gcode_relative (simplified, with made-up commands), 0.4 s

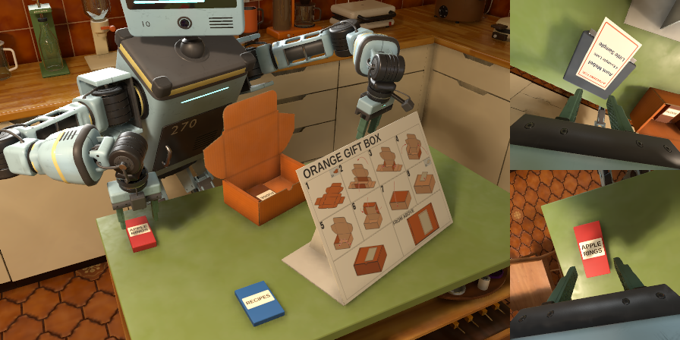R 378 -364 70, -20 7 -98, 30 95 0, 67. L 541 290 136, -21 -1 -98, 3 -100 0, 45. Base. Camera 1282 -754 762, -66 55 -51, 65 76 -2

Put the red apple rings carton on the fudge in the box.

T1 G91 G1 X2.2 Y-2.3 Z-45.2 A0.0 B0.0 C0.0 S86.8
